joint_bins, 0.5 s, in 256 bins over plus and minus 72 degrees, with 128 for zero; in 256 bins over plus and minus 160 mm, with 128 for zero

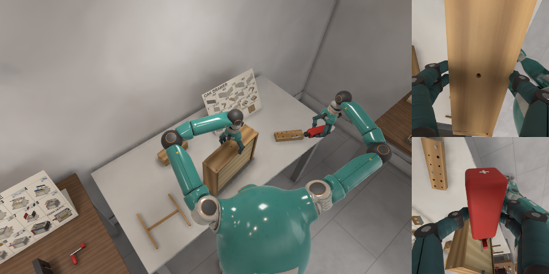R joints 91 95 -64 85 -62 96 4, 459 -423 273, -5 27 -96, -98 -20 -1, 35, tips 0 -22 142, 12 30 147, -12 29 147. L joints 117 51 -72 106 -71 94 -56, 416 52 280, 0 0 -100, -74 -68 -1, 87, tips 0 52 145, 12 -52 147, -12 -53 147. Torso joints 450. Base. Camera -337 269 1403, 60 -7 -80, -13 -99 -2

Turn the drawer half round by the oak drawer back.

128 128 128 128 128 128 128 40 128 128 128 128 128 128 128 128 128 133 128 123 128 131 125 178 146 128 128 128 128 128 128 128 128 128 127 128 128 128
